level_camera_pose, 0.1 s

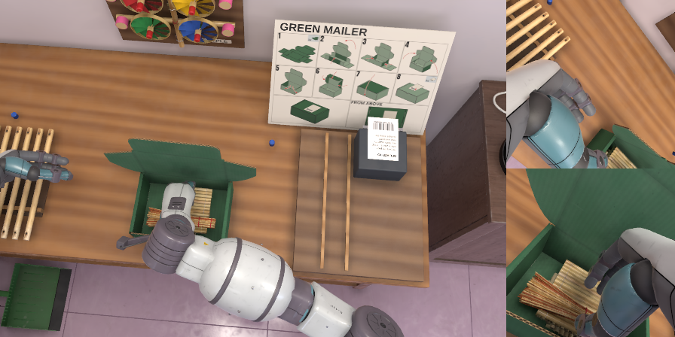R -178 1192 295, -1 100 0, 11 0 99, 41, tips 22 27 153, 29 88 155, 6 89 154. L -424 1047 358, 88 48 8, 44 -71 -55, 55, tips 21 -20 153, 30 -96 155, 6 -96 154. Base. Camera 2100, 0 95 32, 100 0 0
R455798324499600500511500599041t500500500i500500500m500500500 L394762339588548508544429445055t500500500i500500500m500500500 B500500500

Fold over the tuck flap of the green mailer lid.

R456797324499600500511500599041t500499500m500499500 L394762339587548508544429445055
